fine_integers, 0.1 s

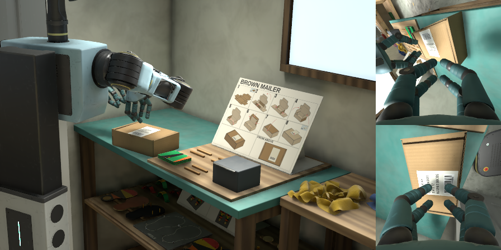R 496 -6 986, 23 -5 -97, -95 20 -23, 23, tips 18 -19 131, 19 19 131, -19 19 131, -19 -19 131. L 555 132 1017, 0 -74 -67, 47 59 -65, 4, tips 19 10 131, 19 -10 131, -19 -10 131, -19 10 131. Base. Camera -1217 -1153 1561, 84 46 -28, 48 -88 2
49641,-574,98570,-18801,23126,-2709,2261,1839,-1937,13144,1857,1944,13128,-1857,1900,13138,-1857,-1904,13128,55464,13204,101726,6589,26167,-11652,422,1888,1034,13101,1857,-1007,13128,-1857,-1014,13088,-1857,1038,13092,0,0,0

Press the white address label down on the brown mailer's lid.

52603,-1248,96480,-19557,24143,-713,2231,1839,-1934,13147,1857,1951,13128,-1857,1856,13159,-1857,-1874,13132,55470,13245,101731,6659,26183,-11682,423,1893,1089,13126,1857,-941,13078,-1857,-1059,13103,-1857,1066,13103,7,4,5
